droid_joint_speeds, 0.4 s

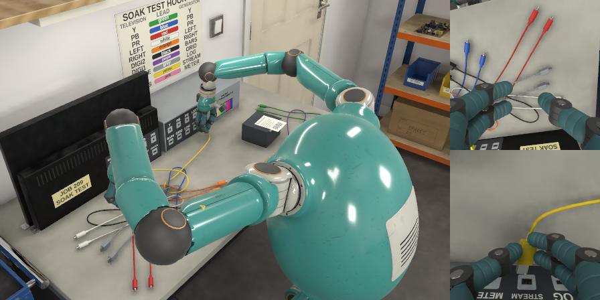R joints 102 52 -81 76 93 -80 -50, 599 -181 901, 6 0 -100, -9 100 0, 8, tips 0 -11 144, 12 11 145, -12 16 147. L joints 104 119 -69 125 114 -89 -71, 343 394 1069, 12 -4 -99, 25 97 -1, 26, tips 0 22 146, 12 -21 147, -12 -21 147. Torso joints 443. Base. Camera -340 873 1785, 51 -64 -57, -78 -63 1

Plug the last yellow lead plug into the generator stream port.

[-0.02, -0.13, 0.06, -0.35, 0.10, -0.05, -0.52, 1.00, 0.000, 0.006, -0.003, 0.000, -0.003, 0.001, 0.000, -0.005, -0.001, 0.00, 0.00, 0.00, 0.00, 0.00, 0.00, 0.00, 0.79, 0.000, 0.000, 0.000, 0.000, 0.000, 0.000, 0.000, 0.000, 0.000, 0.000, 0.000, 0.000, 0.000]
